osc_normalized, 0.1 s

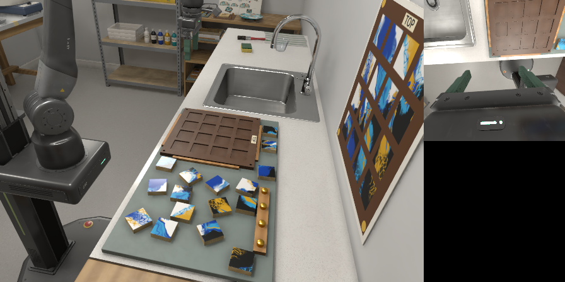R 434 334 275, -1 0 -100, 0 -100 0, 110. Base. Camera 675 -714 642, -11 81 -58, 98 17 5

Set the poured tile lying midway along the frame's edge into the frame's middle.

[0.128, -0.063, -0.005, 0.000, 0.000, 0.000, -1.00, 0.000, 0.000, 0.000]
